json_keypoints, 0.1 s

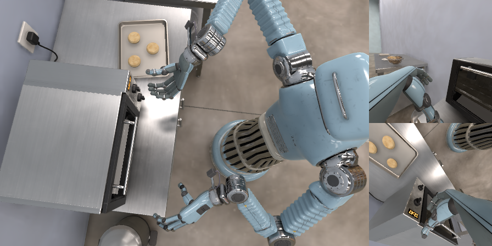R 482 -311 1289, 98 -17 9, 14 29 -95, 61, tips 16 50 128, 25 127 127, 6 128 127, -11 129 122, -27 131 106. L 560 98 1177, 45 -56 -70, -83 -55 -9, 108, tips 16 -23 126, 25 -155 128, 6 -155 127, -11 -156 122, -28 -156 103. Camera 480 26 2092, -7 -19 -98, -94 33 0
{"right": {"points": [364.0, -290.8, 1278.0, 476.4, -322.6, 1326.9, 487.3, -299.1, 1250.5], "thumb": [16.3, 50.5, 127.8], "index": [24.8, 127.5, 127.3], "middle": [6.4, 127.8, 127.2], "ring": [-11.3, 129.2, 122.4], "little": [-27.2, 131.1, 106.3]}, "left": {"points": [505.8, 164.8, 1260.9, 506.4, 62.6, 1171.2, 612.7, 132.9, 1183.1], "thumb": [16.1, -22.8, 126.3], "index": [25.3, -155.5, 127.7], "middle": [6.5, -155.1, 127.3], "ring": [-11.4, -155.9, 122.4], "little": [-28.0, -155.7, 103.1]}}

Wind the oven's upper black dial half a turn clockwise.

{"right": {"points": [370.8, -273.7, 1233.8, 479.6, -325.1, 1272.8, 492.2, -289.3, 1201.6], "thumb": [16.3, 50.3, 127.8], "index": [24.8, 127.3, 127.3], "middle": [6.4, 127.7, 127.2], "ring": [-11.3, 129.0, 122.4]}, "left": {"points": [506.1, 164.6, 1260.8, 506.6, 62.4, 1171.1, 612.9, 132.6, 1183.0], "index": [25.3, -155.4, 127.7]}}
